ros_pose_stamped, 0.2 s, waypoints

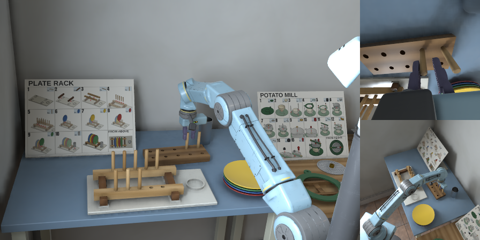R 653 -317 932, 0 0 -100, -51 -86 0, 24. Camera -153 886 1638, 52 -75 -40, -80 -60 6
pose: {position: {x: 0.6535, y: -0.3167, z: 0.9319}, orientation: {x: 0.964, y: -0.264, z: 0.000, w: 0.001}}
gripper: {position: 0.0235}

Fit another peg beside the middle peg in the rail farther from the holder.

pose: {position: {x: 0.6529, y: -0.3176, z: 0.9272}, orientation: {x: 0.964, y: -0.264, z: -0.001, w: 0.000}}
